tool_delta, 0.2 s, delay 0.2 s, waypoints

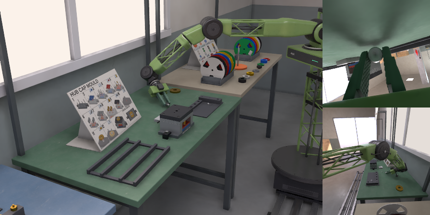R 22 772 1978, 44 56 -70, 85 -1 52, 23. Base. Camera 788, -1 37 93, 100 2 0

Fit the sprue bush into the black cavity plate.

R386474514478571497488 B500500500
